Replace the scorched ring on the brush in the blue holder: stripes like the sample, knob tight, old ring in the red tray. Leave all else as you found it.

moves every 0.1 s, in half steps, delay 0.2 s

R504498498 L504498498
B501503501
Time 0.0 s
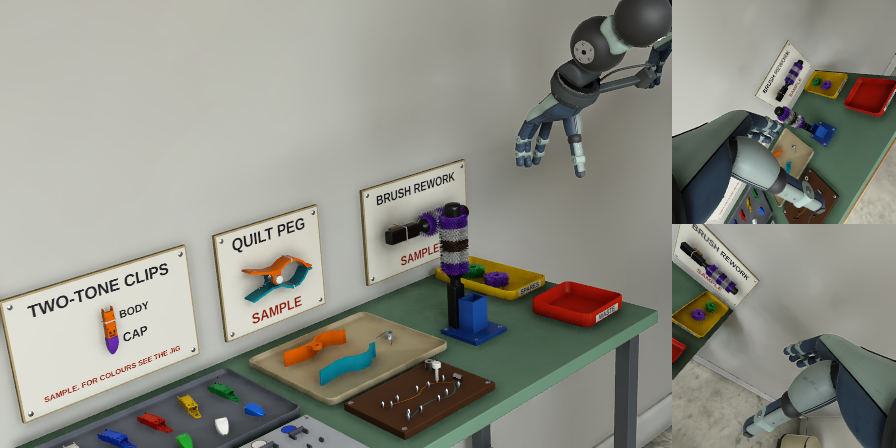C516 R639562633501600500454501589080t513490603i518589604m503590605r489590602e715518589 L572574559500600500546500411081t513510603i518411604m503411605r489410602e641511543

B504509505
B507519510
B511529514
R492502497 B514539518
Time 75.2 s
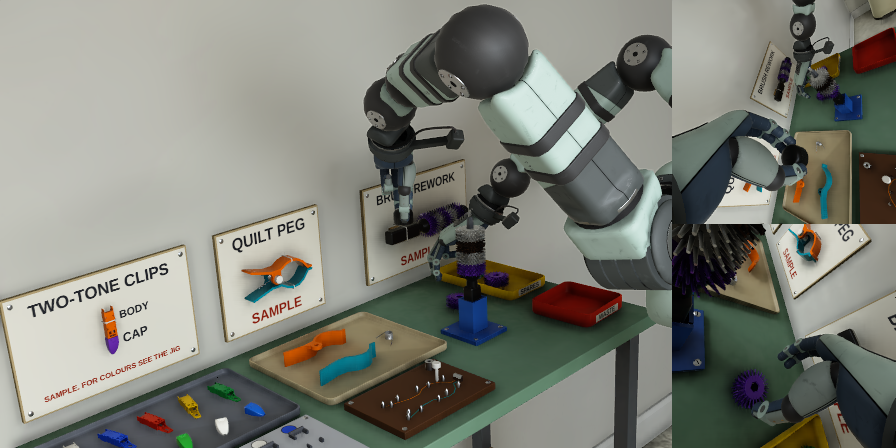C516 R545638632500600500401500514057t513504604i520574606m505574606r491534555e624546613 L517588563500600501497501400022t513478604i520444605m505443605r492464547e534522471

R501384491
R502382489e528454473
R505390472
R508404445
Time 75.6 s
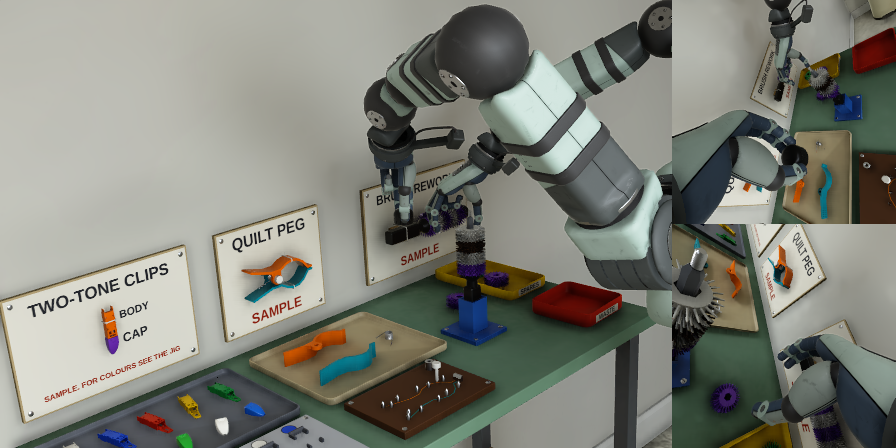C516 R545614630500600500401500514057t513504604i520574606m505574606r491534555e630533607 L517588563500600501497501400022t513478604i520444605m505443605r492464547e534522471

R511436416
R512470397
R512504400
R509530415
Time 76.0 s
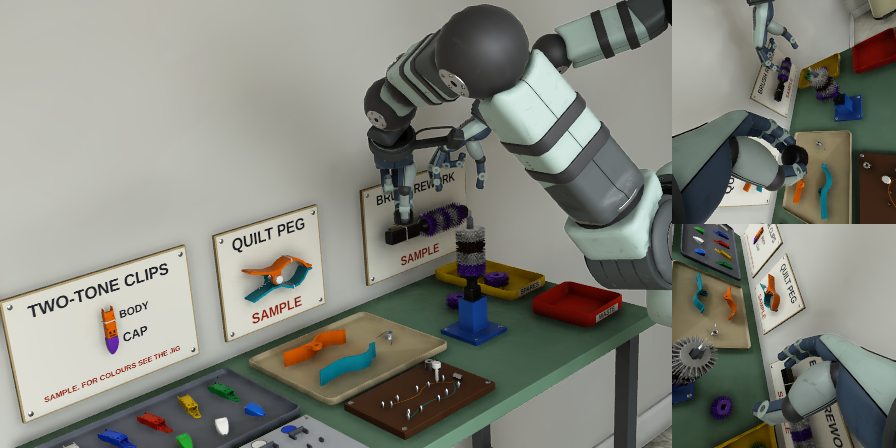C516 R546595620500600500401500514057t513504604i520574606m505574606r491534555e637523599 L517588563500600501497501400022t513478604i520444605m505443605r492464547e534522471

R506554444
R504572476t500501500
R503566495t500505500i500497500m500496500
R503548502t500508500i500493500m500493500
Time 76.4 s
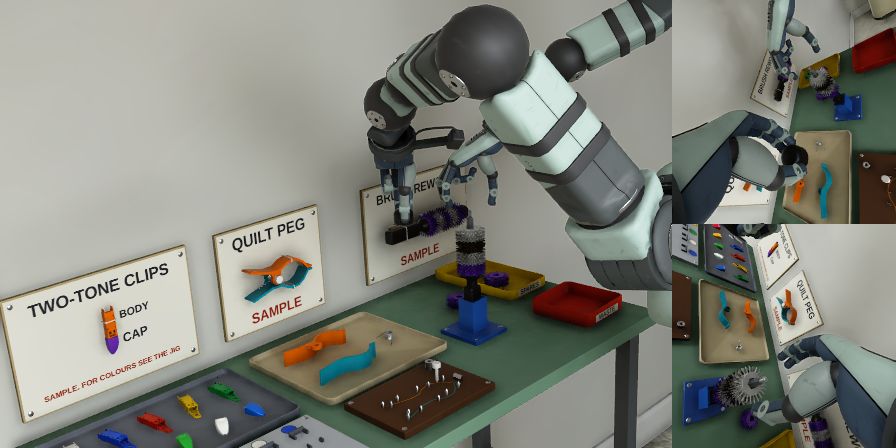C516 R548600603500600501401500514057t513504604i520574606m505574606r491534555e636519593 L517588563500600501497501400022t513478604i520444605m505443605r492464547e534522471

R503524499t500506500i500490500m500490500
R504508498t500505500i500496500m500495500
Rt500499500m500500499
Rt500505500i499499500m500499499
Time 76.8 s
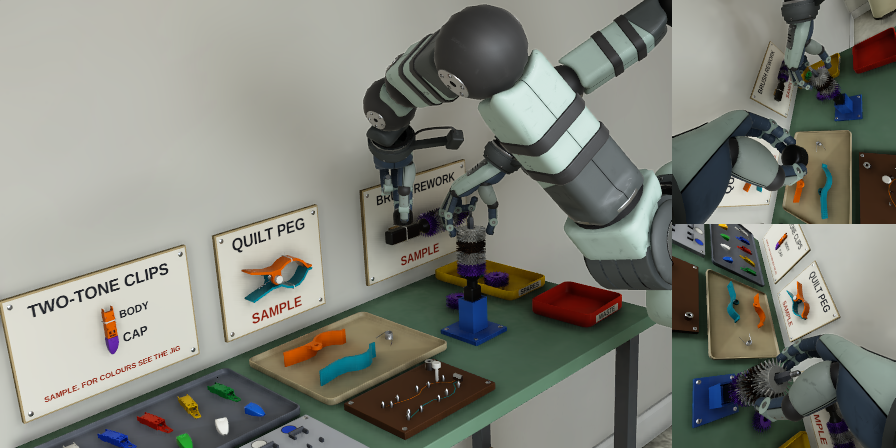C516 R548611602500600500401500514045t513510604i520568606m505568606r491534555e632523596 L517588563500600501497501400022t513478604i520444605m505443605r492464547e534522471

Rt500506500m500497499r500500498
R502486501
R503464499t500506500i500497500r500500497
R503436499
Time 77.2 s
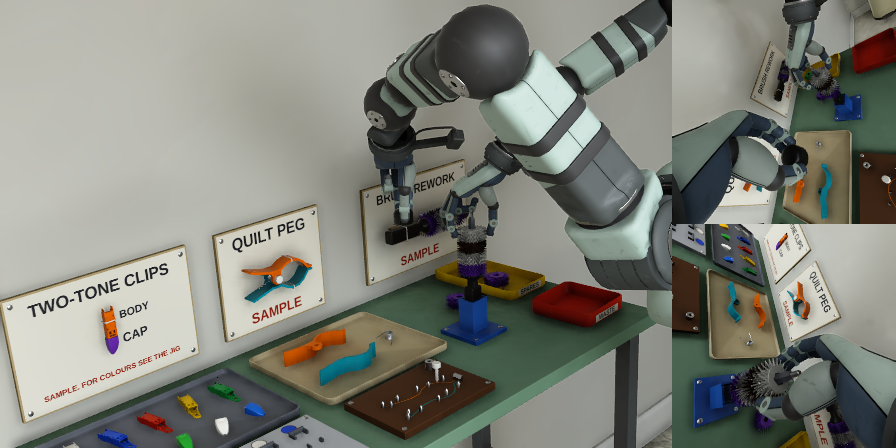C516 R548610602500600500401500514044t513511605i520568606m505567605r491534554e632523596 L517588563500600501497501400022t513478604i520444605m505443605r492464547e534522471

R503416499r500500498
R509420511r500500498
R523442530
R538472555
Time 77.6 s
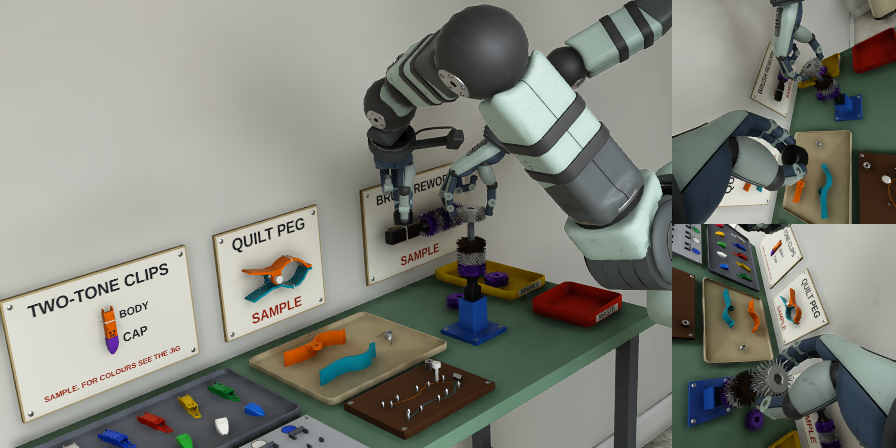C516 R548599602500600500401500514044t513511605i520568606m505567605r491534552e637519593 L517588563500600501497501400022t513478604i520444605m505443605r492464547e534522471

R550494577r500501499
R555520583e537522545
R552542576
R538570555
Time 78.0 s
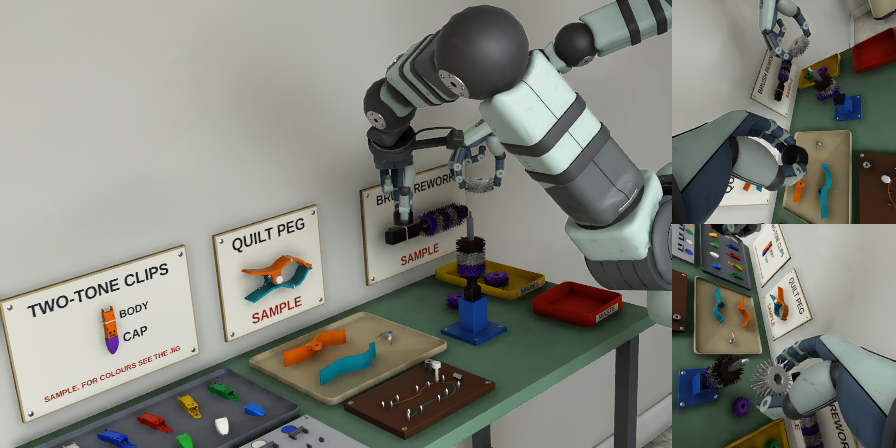C516 R556592615500600500401500514044t513511605i520568606m505567605r491534550e647519597 L517588563500600501497501400022t513478604i520444605m505443605r492464547e534522471

R520590528
R507602507
R503604499
R501606498
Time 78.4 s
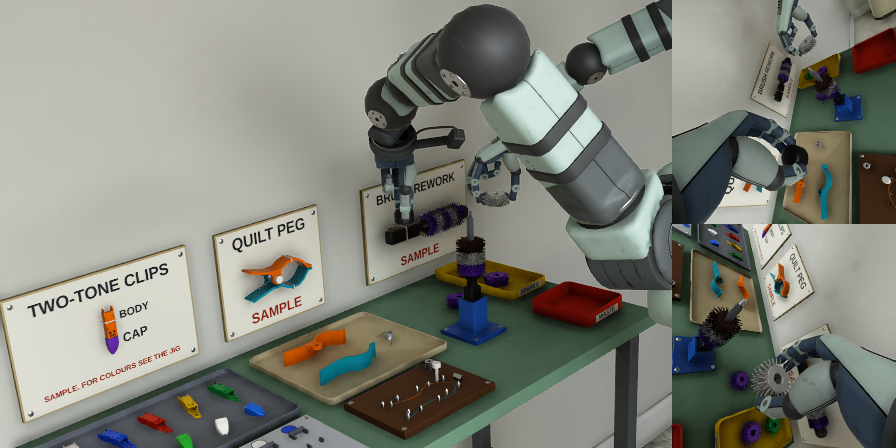C516 R562605624500600500401500514044t513511605i520568606m505567605r491535550e648524604 L517588563500600501497501400022t513478604i520444605m505443605r492464547e534522471

R503606499
R504606498
R504604498
R501596498
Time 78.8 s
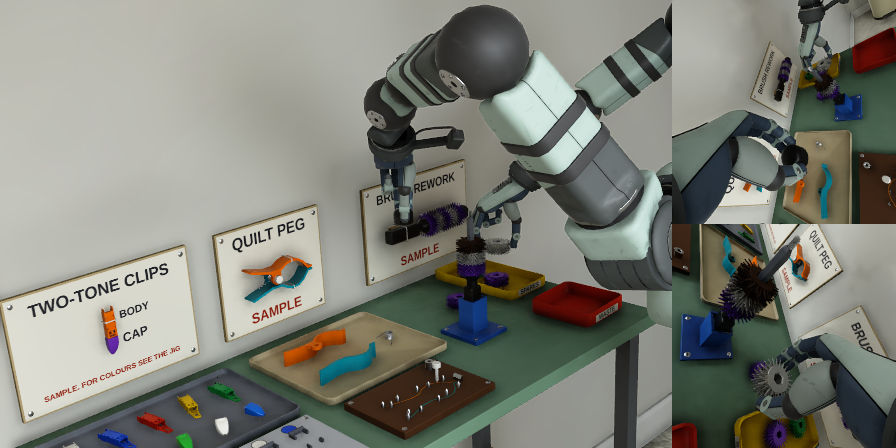C516 R562627624500600500401500514044t513511605i520568606m505567605r491535550e640534611 L517588563500600501497501400022t513478604i520444605m505443605r492464547e534522471

R500582500e472562527
R501560498t500503500i500499500m500499500
R503538499t500499500i500501500m500501500
R503518499
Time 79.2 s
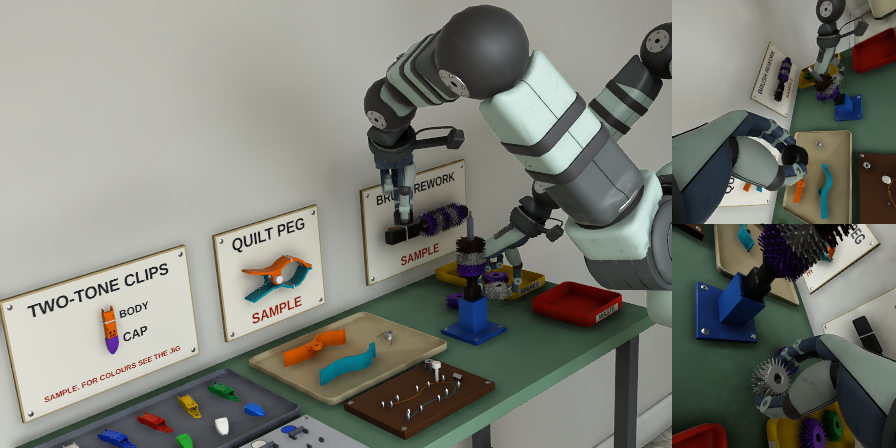C516 R562648624500600500401500514044t513511605i520568606m505567605r491535550e633546617 L517588563500600501497501400022t513478604i520444605m505443605r492464547e534522471

Rt500499500i500501500m500501500
Rt500499500i500501500m500501500
R501498498t500498500i500502500m500502500
Rt500495500i500506500m500505500r500500501
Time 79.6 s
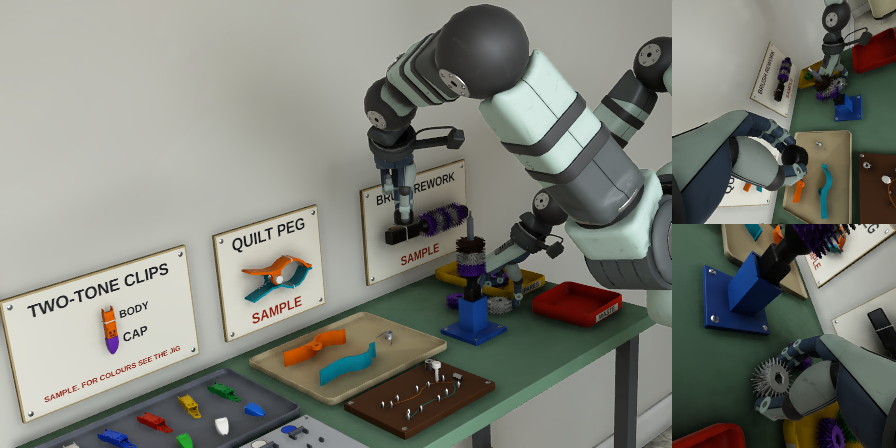C516 R562653624500600500401500514047t512509605i520569606m505569605r491535550e632550619 L517588563500600501497501400022t513478604i520444605m505443605r492464547e534522471

Rm500505500r500499503
Rr500499504
R501498498r500499504
hold
R501498498
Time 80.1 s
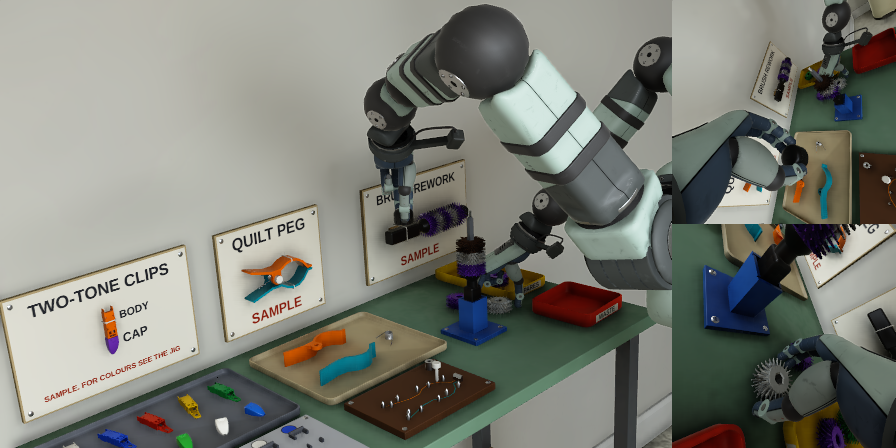C516 R562653624500600500401500514056t512505605i520574606m505573605r492534552e632550619 L517588563500600501497501400022t513478604i520444605m505443605r492464547e534522471

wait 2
R501486498
R501470498r500500501
R501440498
R501414496
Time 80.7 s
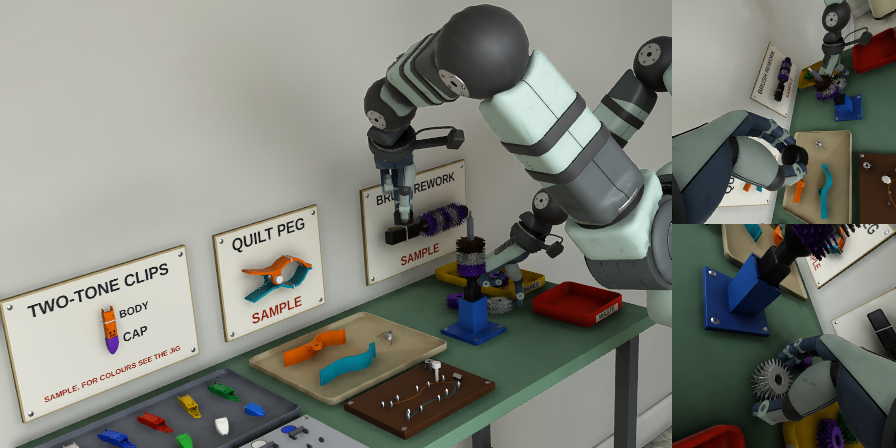C516 R562652624500600500401500514057t512504605i520575606m505574605r492533555e632549619 L517588563500600501497501400022t513478604i520444605m505443605r492464547e534522471

R499394494
R498388492
R497386493
R497388493
